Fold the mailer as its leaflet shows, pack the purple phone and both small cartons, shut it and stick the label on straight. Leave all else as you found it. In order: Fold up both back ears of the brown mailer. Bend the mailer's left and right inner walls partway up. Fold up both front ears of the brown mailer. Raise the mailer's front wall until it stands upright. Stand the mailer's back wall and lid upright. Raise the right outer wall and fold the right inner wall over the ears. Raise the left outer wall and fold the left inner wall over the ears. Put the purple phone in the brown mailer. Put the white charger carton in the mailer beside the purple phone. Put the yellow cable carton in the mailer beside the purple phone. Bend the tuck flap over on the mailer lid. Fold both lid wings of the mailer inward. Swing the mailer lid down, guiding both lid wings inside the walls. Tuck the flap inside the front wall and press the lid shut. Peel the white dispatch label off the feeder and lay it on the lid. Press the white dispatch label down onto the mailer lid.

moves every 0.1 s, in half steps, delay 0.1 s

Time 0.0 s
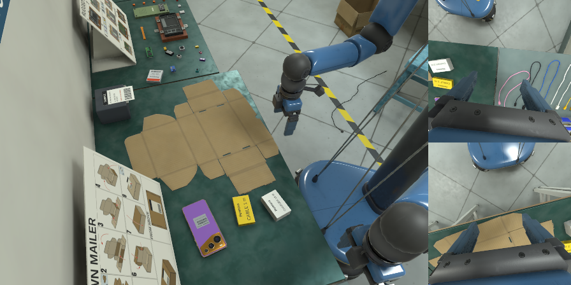C553 R553696420500600500521500402094e622643461 L571671295500600500520500402094e631637342

hold
B501499500
B505496501
B511491502
B517487502
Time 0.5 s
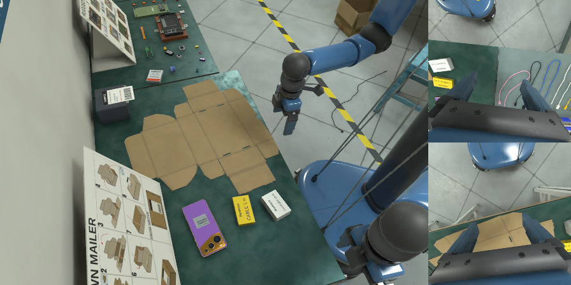C553 R552696421500600500521500402094e621643461 L571671295500600500521500402094e630637343

B522483502
B526480503
B529477504
B531476504
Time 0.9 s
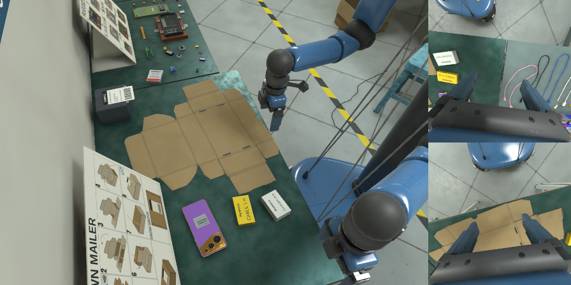C553 R540696425500600500521500402094e610643466 L560671301500600500521500402094e621637348

B533474504
B534473504
B535472505
B535473505
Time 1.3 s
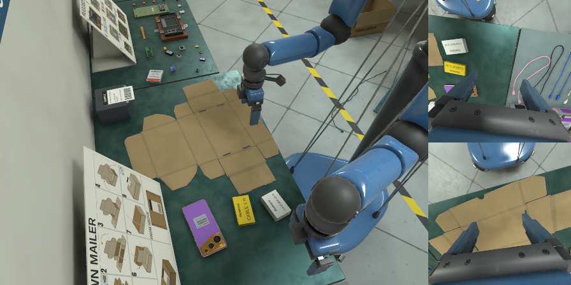C553 R523696432500600500523500403094e593643474 L545671307500600500523500403094e605637355

B534474504
B531476504
B528478504
B525481503
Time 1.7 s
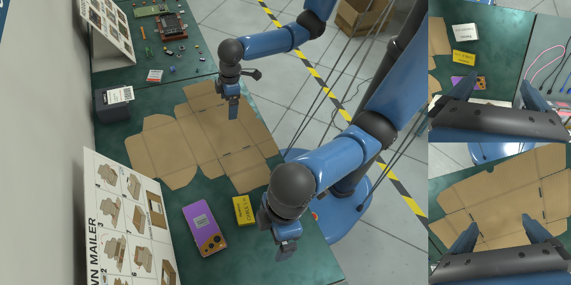C553 R506696438500600500524500403094e575643481 L529671314500600500524500403094e589637362

B520484502
B515487502
B511491502
hold
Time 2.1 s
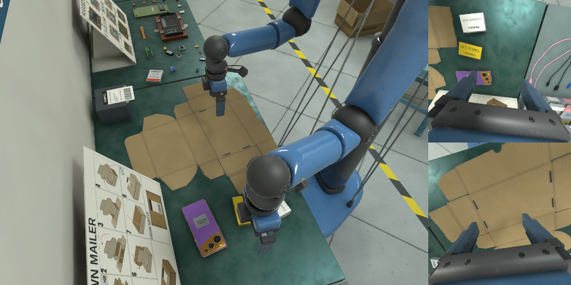C553 R497696442500600500525500403094e564643485 L521671318500600500525500403094e579637367

hold
hold
hold
hold
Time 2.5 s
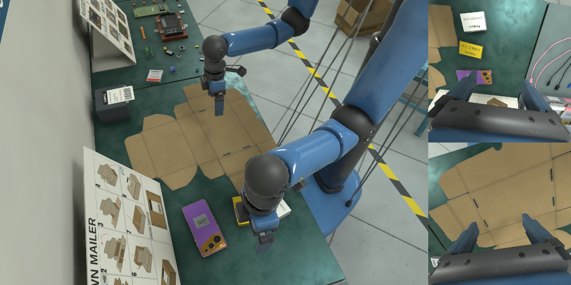C553 R496696442500600500525500403094e563643486 L520671318500600500525500403094e578637368

hold
R494500505500500500460 L496502506500500500460
R476498520500496500460 L492508526500498500460
R455496536500494500460 L487518548500496500460
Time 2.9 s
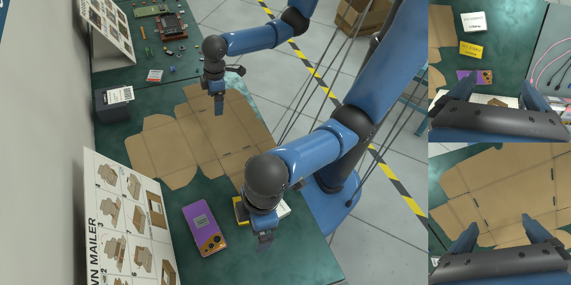C553 R495696443500600500525500403094e563643486 L520672319500600500525500403093e578637368

R434494552500492500500 L480528573500494500460
R420494565500488500500 L475534590500492500460
R411494571500488500460 L472534598500492500460
R409496570500488500460 L470536599500492500460
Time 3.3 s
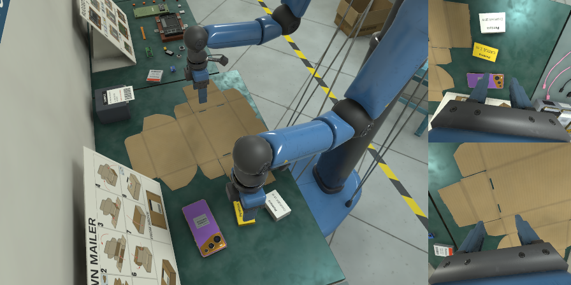C553 R480695454500600500533499405058e555641485 L515678335500600500530500405037e580639375

R413512564501488502460 L471538596500492500470
R424530554501490502463 L473538596500492500500
R450546534501494502500 L473536596501492502500
R473552512 L472538594501492502500
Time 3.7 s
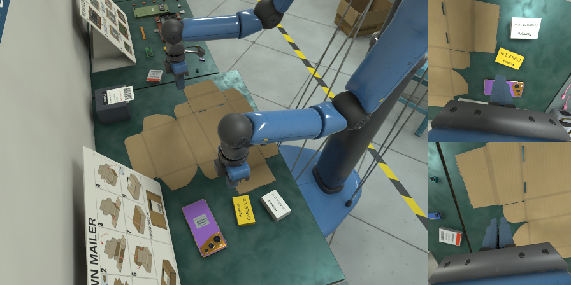C553 R461699467501600499540499408001e540636486 L508686357501600499536499407000e582641383

R490534502 L474554582503492501500
L475568566502494499500
R501500497 L481566540
L489556514501500502500
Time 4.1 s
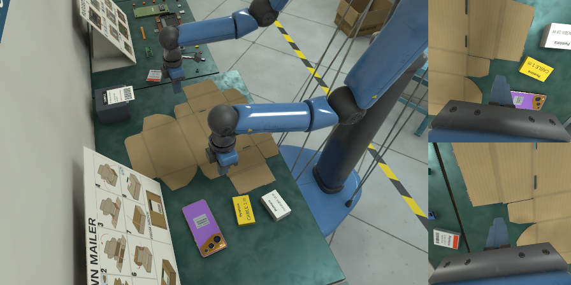C553 R459705468500600500540500408000e536634486 L502699374501600499540499408000e580641387

L494532501
hold
hold
hold
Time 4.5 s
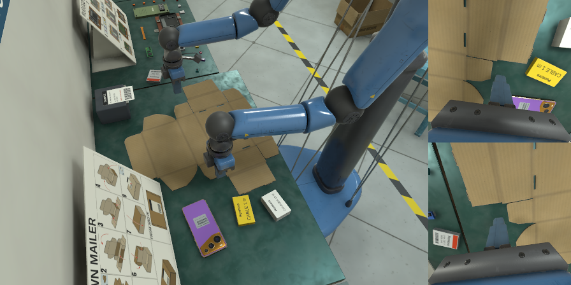C553 R459705468500600500540500408000e536634486 L501705374500600500540500408000e579641387

hold
hold
L502500499
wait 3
R503522497 L500522504
R505544491502498499500 L497546508
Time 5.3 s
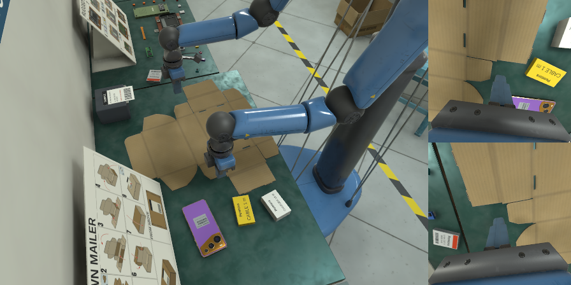C553 R459705468500600500540500408000e536634486 L501705374500600500540500408000e579641387

R504550489 L497552508
R503544492500500500500 L496544506
R504530494 L496530506
R503516492 L499516507
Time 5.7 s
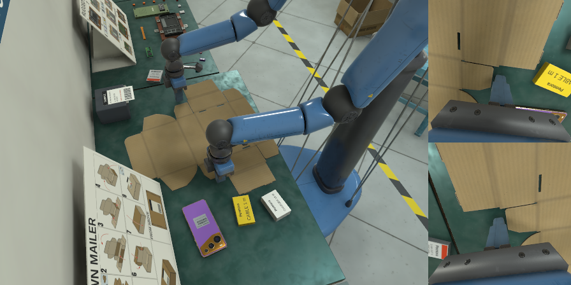C553 R460714466500600501541500409000e534632485 L501714375501600500540500408000e577640387

R505506491 L499506507
R505500491 L498500510
R504494494 L497492508
R501484497 L498482505
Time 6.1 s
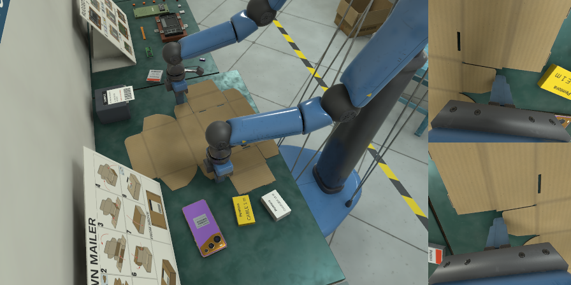C553 R461717465500600500541500409000e534632484 L500717377500600500540500408000e576640388

R504472494 L497472508
R506462489 L496462511
R511454480 L492452521
R515450469 L488450532
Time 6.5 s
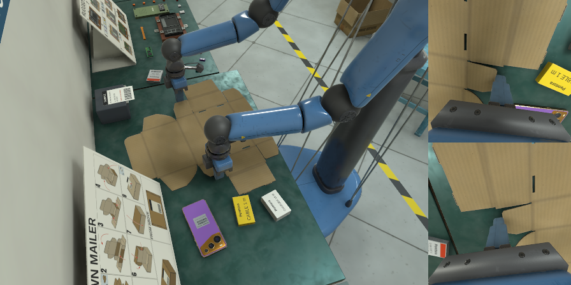C553 R461712464500600501541501409000e536633484 L499712378500600499540499409000e577640388

R521454453 L481454546
R524464441 L475464557503500501500
R527484435497500497500 L471482566
R528504432491500495500 L470502569508500503500
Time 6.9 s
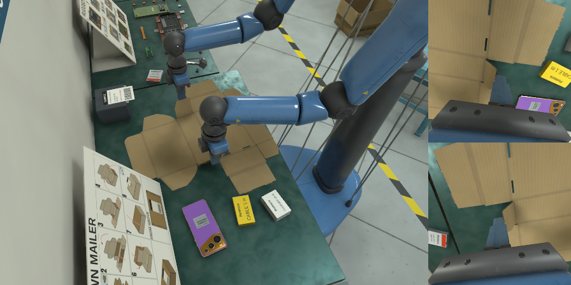C553 R464702457500600501541501409000e540635482 L496702385500600499541499409000e575639390

R527528433478500490500 L471526566522500510500
R524544441467500486500 L474544558533500514500
R519552459470500487500 L482554543530500513500
R514552474479500492500 L488552527522500510500
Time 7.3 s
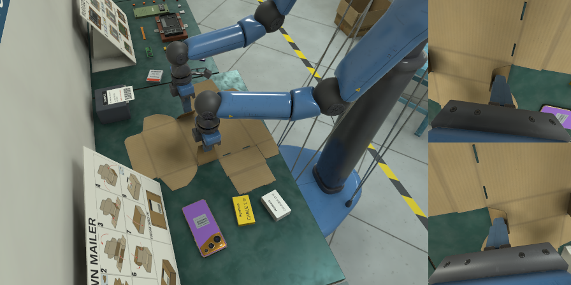C553 R470705442505599490540489409000e540634480 L490705399496599510540511409000e572638392

R509540485488500497500 L495540513513500505500
R503522492 L496522506
R501488497 L499488503501500502500
R498458501503500501500 L502458499496500500500
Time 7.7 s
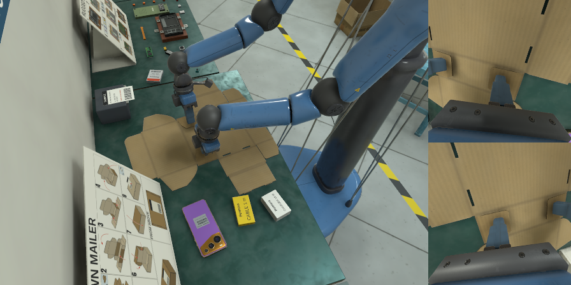C553 R473714437511597477539474412000e537633479 L487715404490597524539526412000e570638391

R489428520519500507500 L508428479481500491500
R487412543535500515500 L521412460465500485500
R505432568533500514500 L552430454468500488500
R523464590519500509500 L582464454481500491500
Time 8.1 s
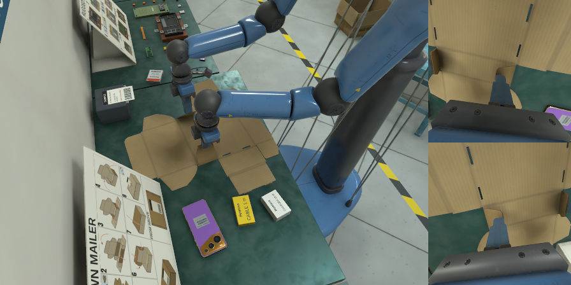C553 R471701441505599490540489409000e542635480 L490701400495599510540511409000e572638392

R526492611511500504500 L598492440489500494500
R520506622507500501500 L601508428
R510518627 L597520419
R502528626 L593528414
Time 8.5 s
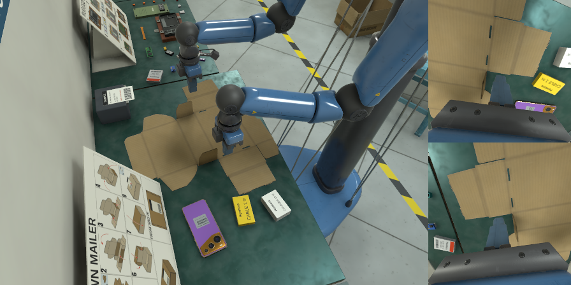C553 R475697464500600499541499409000e551640488 L509697388499600501540501409000e589643391

R499534623 L587534412
R499540615 L581540417
R498548582 L559548440497500499500
R496552548 L532552464
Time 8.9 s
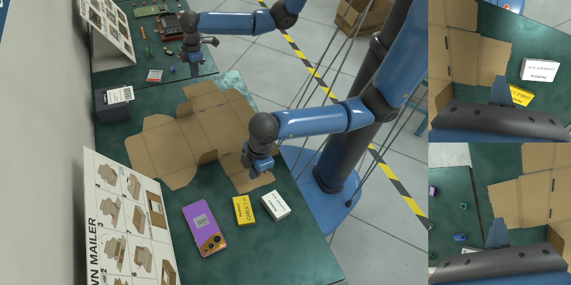C553 R475704491501600499541499409000e554641495 L528704370499600501540501409000e606645392

R497534521 L514534483
L504512494
hold
R500498500 L500500500
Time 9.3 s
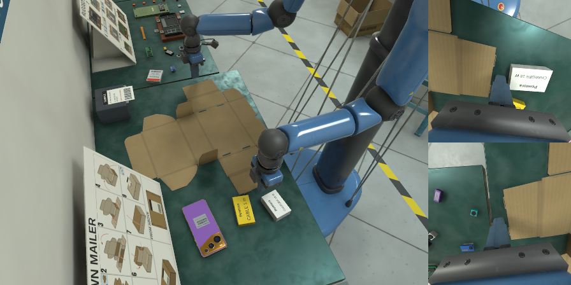C553 R474711497501600500541500409000e553641496 L533712365500600500540500409000e608645393

hold
hold
R501518497 L499518503
R502536495 L497534503
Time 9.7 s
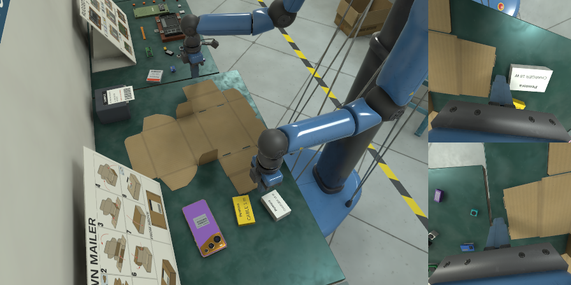C553 R474711497500600500541500409000e553641496 L533712365500600500540500409000e608645393

R503530492 L496528506
R504514489 L495514509
R504504489 L496506511
R507500490 L496500511
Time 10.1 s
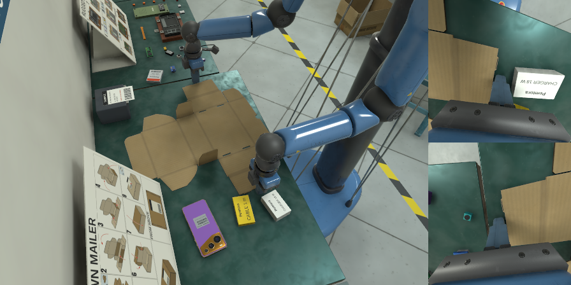C553 R475717496500600500541500409000e553641496 L532717366500600500540500409000e607645392

R504496494 L498496510
R500488496 L498490505
R503480492 L496478506
R506470489 L496468511
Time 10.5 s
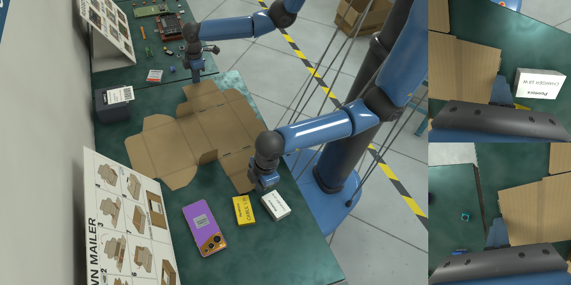C553 R475716495500600501540501409000e554641496 L532716368500600499540499409000e607645392

R510460482 L493460519
R513454475 L490454526
R518454461 L484452538
R522460451 L480456548
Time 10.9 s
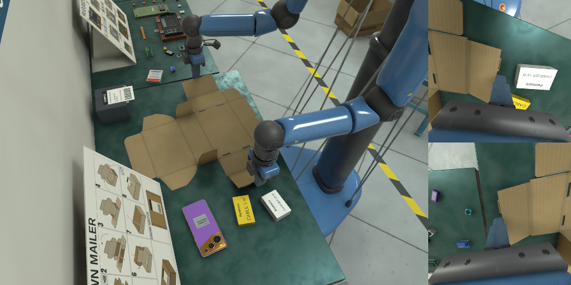C553 R476709493499600501540501409000e556642495 L531709369500600499541499409000e607645392

R525474445 L475470557
R527482448 L481480555
R531480481 L509476533
R542474520 L542470514
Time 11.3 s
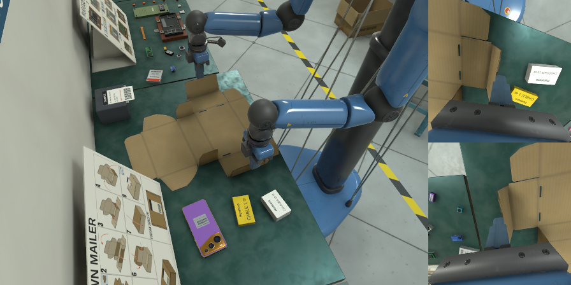C553 R480700483500600501540501408000e560643493 L527700379500600499541499409000e605645392

R575494530 L573494530
R605528523 L588528559
R600562512 L579562563
R574580504 L555582550
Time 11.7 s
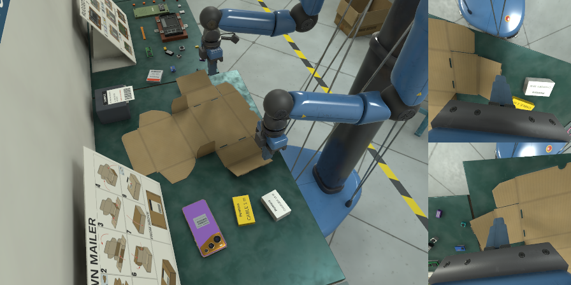C553 R496700487500600500541500409000e575645496 L540700389500600500540500409000e620643392

R540576497 L525576530
R513558494 L502558514
R501536493 L494536507
R501518493 L497518508
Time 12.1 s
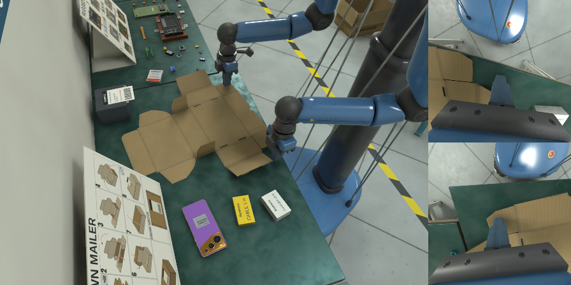C553 R507715487500600500541500409000e585644497 L547715396500600500540500409000e625642390

R505506491 L500506509
R507504490 L498500510
R504498494 L497494508
R502488495 L497484503
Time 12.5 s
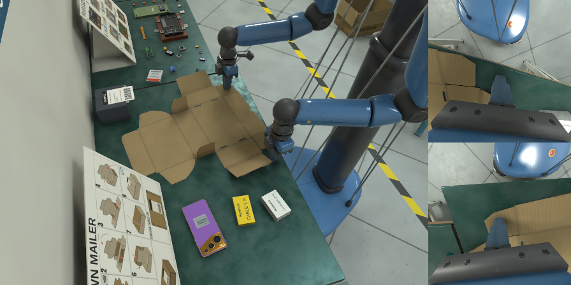C553 R507716485500600500540500409000e585644497 L546717398500600500540500409000e624643390

R500472496 L497472503
R503462492 L497462508
R510454482 L495454518
R514450472 L491452528
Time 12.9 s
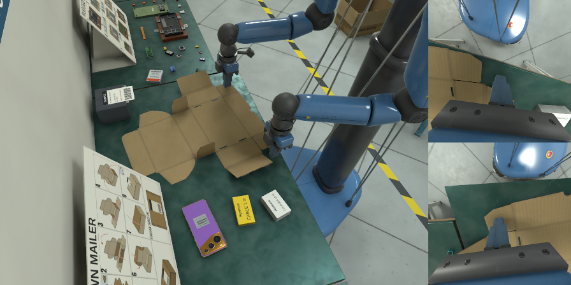C553 R508711484500600500541500409000e586644497 L545711399500600500541500409000e624643389

R519456459 L481456541
R520464447 L476464553
R525480438497500499500 L473480561503500501500
R527500435492500497500 L473498565507500501500
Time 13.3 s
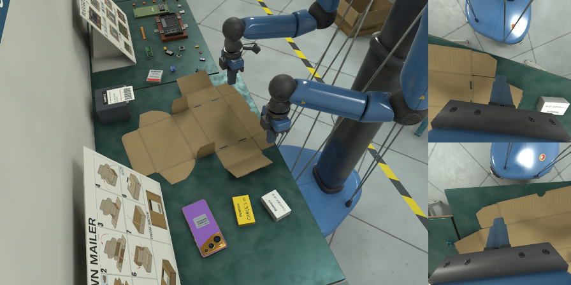C553 R512701475500600500541500409000e588644499 L542702408500600500540500409000e619643388

R527524437478500490500 L474524564521500508500
R525544443467500486500 L475544557533500514500
R518554457470500487500 L483552541532500512500
R512554473478500490500 L490552526524498509500
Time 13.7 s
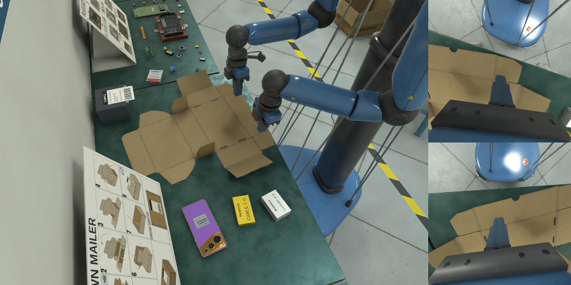C553 R517704463505599490540489409000e588644500 L536705420495599510540511409000e615644388

R506542484487500495500 L493542514
R503522492 L496524506503500503500
R501488497 L499488503
R500456504503500503500 L503456497497500499500
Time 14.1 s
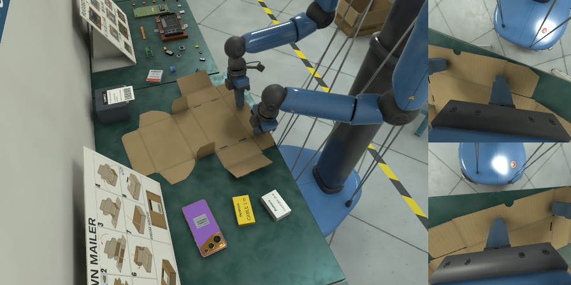C553 R520715457511597476539474412000e587644499 L534715425490597523540526412000e615644389

R490426522519500509500 L510426478481500491500
R486412537534500513500 L518414463465500485500
R488440527526500510500 L512440473474500490500
R494480511511500504500
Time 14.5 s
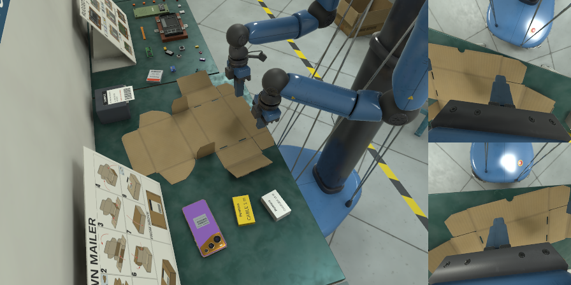C553 R518700462505599489540488409000e588644500 L536701421495599510541512409000e614644388

L499498498
hold
R502500499
hold
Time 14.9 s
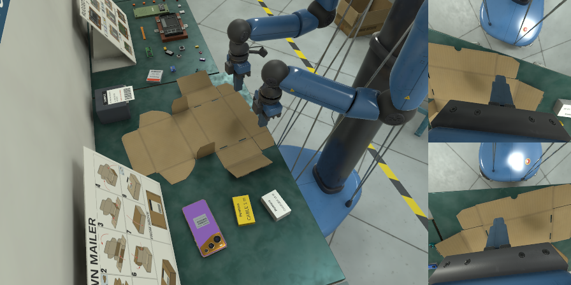C553 R517698463503600494541493409000e588644500 L536698420497600506541507409000e613644389

R502500499
R502500499
R502500499
hold
hold
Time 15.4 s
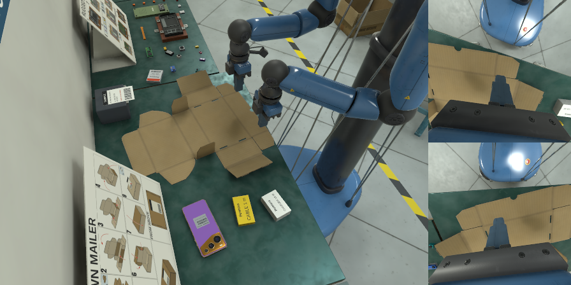C553 R518698463503600494541493409000e588644501 L536698420497600506541507409000e613644389

R486502526503498501500 L506502489499498498500
R469504558 L512504479497498497500
R456504582503498503500 L513504476
R450506597506496504500 L515506471496498500500
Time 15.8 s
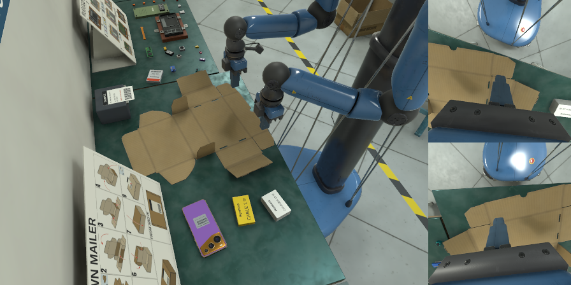C553 R513699471503600495542494409000e587644499 L538699417498600505542505409000e614644388

R446514604508494503500 L524518452493496499500
R448522598508494503500 L534534439492494497500
R463546569 L527550453494496496500
R483566534 L512560477
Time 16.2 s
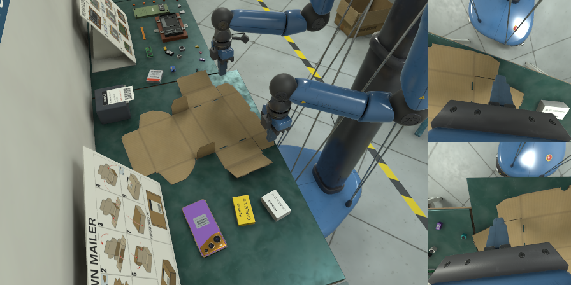C553 R501703492501600499545499411000e582645496 L544705407500600501545501411000e621643388

R494564511 L502558495
R499550498 L498546505
R503532492 L497530508
R505516491 L497516508
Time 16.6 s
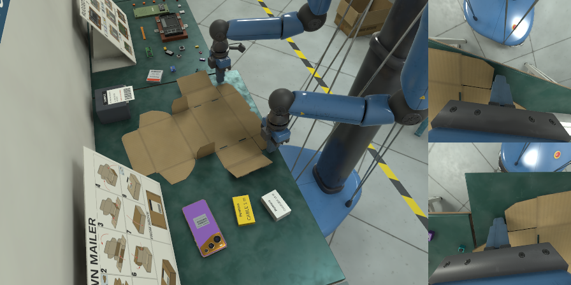C553 R500716494501600500545500411000e579645496 L544716406500600500545500411000e621643388

R506506493 L497506508
R504500494 L495500509
R502492495 L495494509
R500482496 L496484506
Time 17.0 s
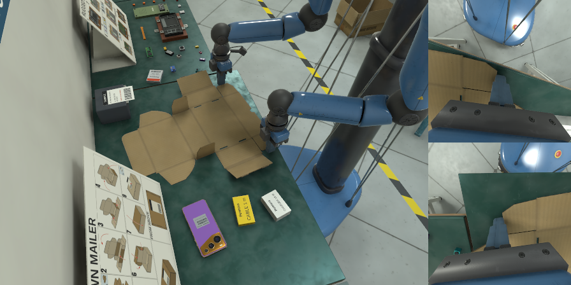C553 R501717492500600500545500411000e580645496 L544717407500600499545499411000e620643388

R504472494 L495470509
R508464490 L494460511
R512456479 L489452520
R516452468 L484448532
